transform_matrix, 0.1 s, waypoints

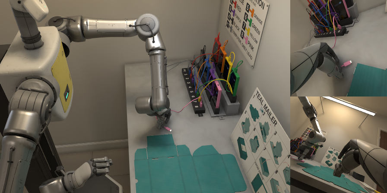R 275 -238 99, 84 31 -44, 47 -2 88, 9, tips 17 33 122, 18 68 124, 7 47 81, -11 44 71. L 529 42 13, 4 -3 -100, -65 -76 0, 8, tips 17 -34 122, 18 -68 124, 7 -48 80, -11 -44 71. Base. Camera 398 -912 1025, 3 76 -65, 100 -8 -4
right matrix: -0.266 0.467 0.843 0.275 0.950 -0.021 0.311 -0.238 0.163 0.884 -0.438 0.099; gripper: 0.009; thumb: 0.017 0.033 0.122; index: 0.018 0.068 0.124; middle: 0.007 0.047 0.081; ring: -0.011 0.044 0.071
left matrix: 0.755 -0.655 0.038 0.529 -0.654 -0.756 -0.034 0.042 0.051 0.001 -0.999 0.013; gripper: 0.008; thumb: 0.017 -0.034 0.122; index: 0.018 -0.068 0.124; middle: 0.007 -0.048 0.080; ring: -0.011 -0.044 0.071
base: 0.000 0.000 0.000

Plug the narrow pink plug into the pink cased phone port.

right matrix: -0.266 0.465 0.844 0.275 0.949 -0.026 0.314 -0.238 0.167 0.885 -0.434 0.099
left matrix: 0.743 -0.668 0.036 0.531 -0.667 -0.744 -0.034 0.036 0.049 0.001 -0.999 0.015; gripper: 0.007
base: 0.000 0.000 -0.001
